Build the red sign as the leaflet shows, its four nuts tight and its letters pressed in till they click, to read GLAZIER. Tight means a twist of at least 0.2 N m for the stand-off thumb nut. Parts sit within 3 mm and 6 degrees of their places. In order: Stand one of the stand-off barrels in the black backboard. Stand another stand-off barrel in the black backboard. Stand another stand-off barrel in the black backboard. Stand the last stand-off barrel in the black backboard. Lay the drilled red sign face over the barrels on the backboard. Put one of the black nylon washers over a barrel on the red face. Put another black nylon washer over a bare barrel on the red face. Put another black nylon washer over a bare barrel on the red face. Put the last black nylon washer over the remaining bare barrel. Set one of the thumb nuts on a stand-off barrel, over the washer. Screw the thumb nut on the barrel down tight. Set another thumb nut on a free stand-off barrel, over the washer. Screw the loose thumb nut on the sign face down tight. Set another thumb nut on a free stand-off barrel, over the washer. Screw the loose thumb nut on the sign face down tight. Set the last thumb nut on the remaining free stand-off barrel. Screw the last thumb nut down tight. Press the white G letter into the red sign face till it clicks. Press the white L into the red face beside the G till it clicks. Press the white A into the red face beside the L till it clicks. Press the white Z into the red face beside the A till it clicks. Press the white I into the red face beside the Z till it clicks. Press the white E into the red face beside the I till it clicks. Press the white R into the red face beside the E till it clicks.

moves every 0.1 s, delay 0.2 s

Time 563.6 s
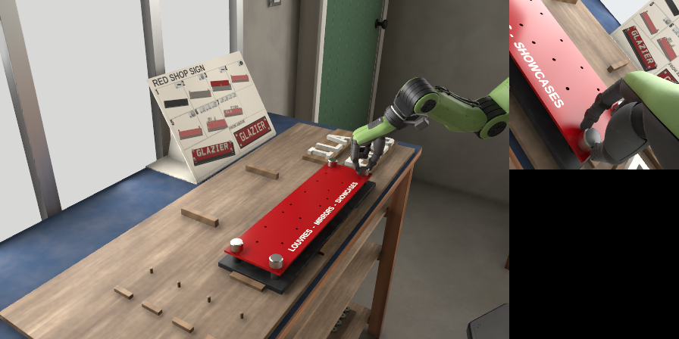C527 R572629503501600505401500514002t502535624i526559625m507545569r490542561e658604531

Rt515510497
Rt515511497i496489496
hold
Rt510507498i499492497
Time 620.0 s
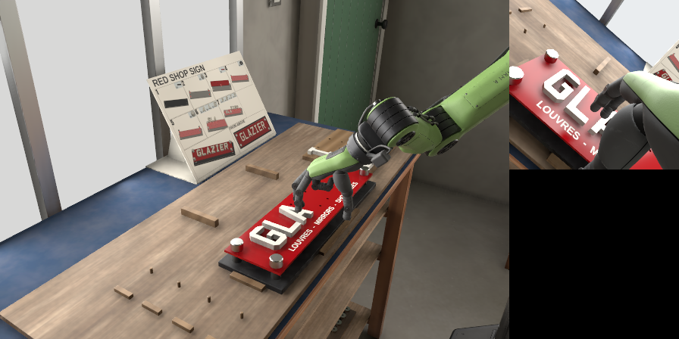C527 R536619437500600500407500536081t515499625i524595626m506594625r490541566e604595483

R518501473500484500500
R518500473500484500500
R517500475500485500500
R511500484500491500500
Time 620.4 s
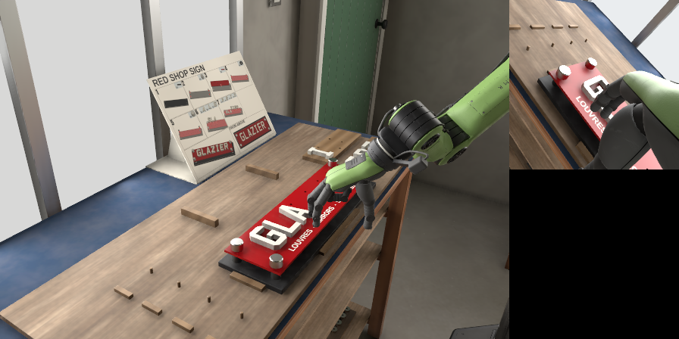C527 R544619426500600500401500512081t515499625i524595626m506594625r490541566e608600479

hold
hold
hold
B498500497
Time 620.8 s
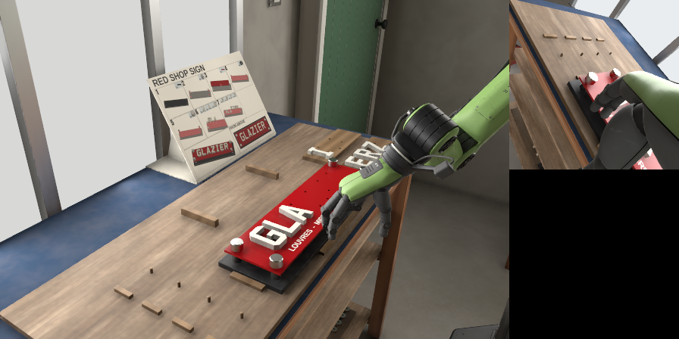C527 R549619419500600500400500498081t515499625i524595626m506594625r490541566e611602476

R501500499500500500500 B494500488
B488500476
R501499502 B481501463
R501499503 B475501451
